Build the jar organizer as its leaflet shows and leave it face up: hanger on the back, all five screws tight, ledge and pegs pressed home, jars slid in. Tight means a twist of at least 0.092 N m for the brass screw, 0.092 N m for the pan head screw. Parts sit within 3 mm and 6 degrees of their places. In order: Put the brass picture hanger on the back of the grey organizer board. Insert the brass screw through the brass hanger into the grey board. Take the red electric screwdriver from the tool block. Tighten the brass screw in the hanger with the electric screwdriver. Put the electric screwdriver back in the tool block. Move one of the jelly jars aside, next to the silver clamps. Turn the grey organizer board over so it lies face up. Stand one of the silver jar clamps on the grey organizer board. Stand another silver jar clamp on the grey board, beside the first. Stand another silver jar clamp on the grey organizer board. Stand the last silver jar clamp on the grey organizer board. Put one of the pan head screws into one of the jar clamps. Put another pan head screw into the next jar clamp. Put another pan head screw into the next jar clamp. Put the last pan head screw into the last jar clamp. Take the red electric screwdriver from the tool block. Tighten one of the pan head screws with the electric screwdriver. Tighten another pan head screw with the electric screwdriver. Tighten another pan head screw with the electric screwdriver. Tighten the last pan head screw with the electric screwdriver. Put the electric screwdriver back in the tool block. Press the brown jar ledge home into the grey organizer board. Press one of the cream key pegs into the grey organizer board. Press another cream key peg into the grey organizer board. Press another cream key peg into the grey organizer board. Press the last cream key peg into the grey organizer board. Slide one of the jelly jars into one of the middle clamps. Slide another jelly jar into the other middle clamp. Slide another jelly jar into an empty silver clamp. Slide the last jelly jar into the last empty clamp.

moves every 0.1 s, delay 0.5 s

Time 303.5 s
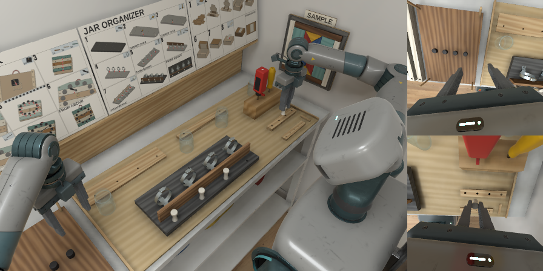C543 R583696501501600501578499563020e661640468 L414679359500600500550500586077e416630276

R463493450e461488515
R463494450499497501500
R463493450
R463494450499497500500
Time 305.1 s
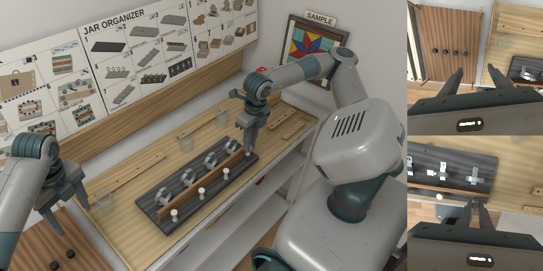C543 R541696444500600500571500570020e617632482 L414679359500600500550500586077e416630275

R501506499499500499500
R501506499
R501506500
R501506500499500499500
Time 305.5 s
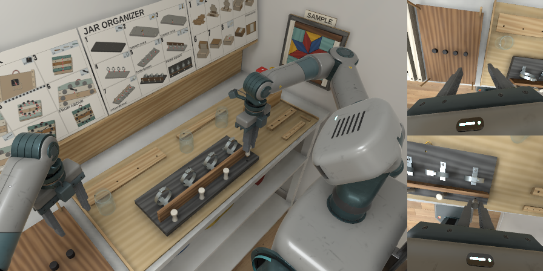C543 R541697444500600500571500570020e617633482 L414679359500600500550500586077e416630275

R501506500
R501506499
R501506499
R501506499
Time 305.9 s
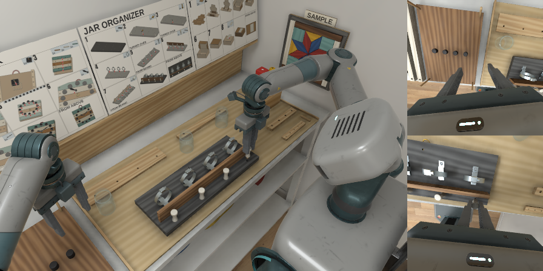C543 R541699444501600499571500570020e616634482 L414679359500600500550500586077e416630275

R501506499
R501506499
R501507499
R501508499
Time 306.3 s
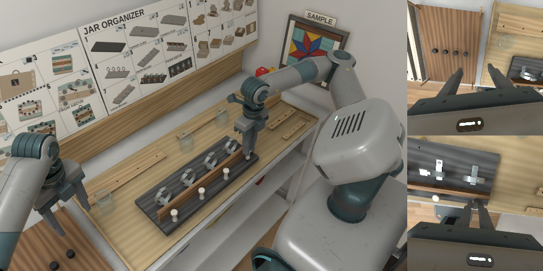C543 R541701444502600498571500570020e616635483 L414679359500600500550500586077e416630275

R501508499
R501509500
R501510500
hold
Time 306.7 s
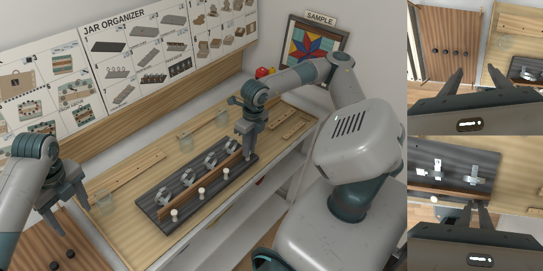C543 R541703444502600498571500570020e616637483 L414679359500600500550500586077e416630275

R501500500
hold
hold
hold
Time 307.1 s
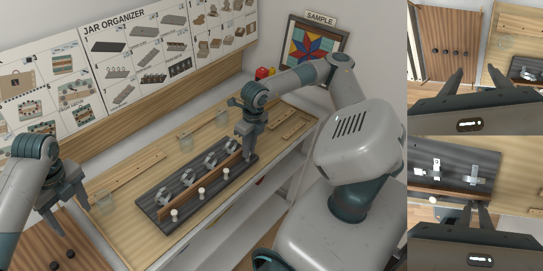C543 R541705444502600499571500570020e616638483 L414679358500600500550500586077e416630275

hold
hold
R500499499
R500498499
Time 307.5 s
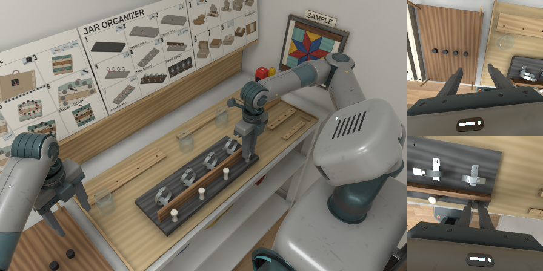C543 R541705444502600498571500570020e616638483 L414679358500600500550500586077e416630276

hold
hold
hold
R501498499500500501516
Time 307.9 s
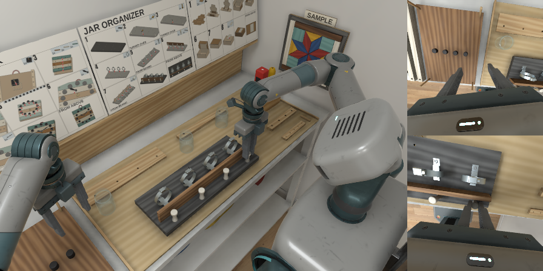C543 R541705444502600498571500570020e616638483 L414679359500600500550500586077e416630275

hold
hold
hold
R500494500
R500484500
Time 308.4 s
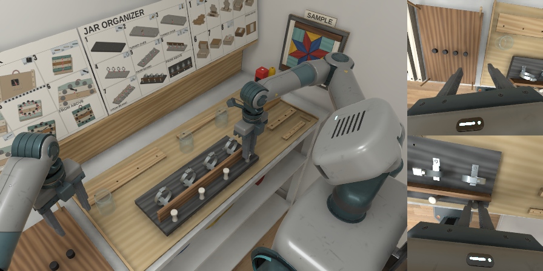C543 R541705444502600498571500570020e616638483 L414679359500600500550500586077e416630275

R498471501499502499500
R494460503497506497500
R486456507493512494500
R478457510489517491500e472479499
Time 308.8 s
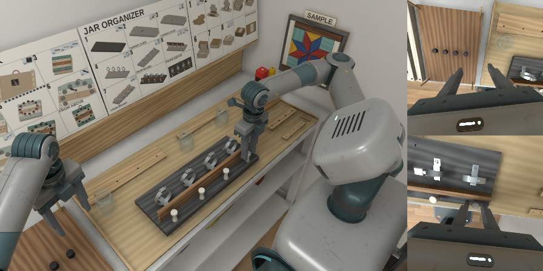C543 R541705444502600498571500570036e616638483 L414679359500600500550500586077e416630275

R471467513486522490538
R466480514484525490500
R464492515482526491500
R463498515481527493500
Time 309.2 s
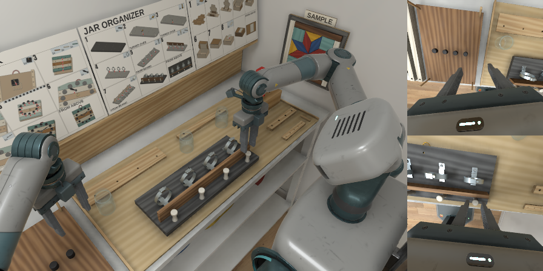C543 R540694444504600496574500567036e615634482 L414679359500600500550500586077e416630275

R462500515480527495500
R461502515480527496500
R460505516480527498500e479518500
R458507516479527500500
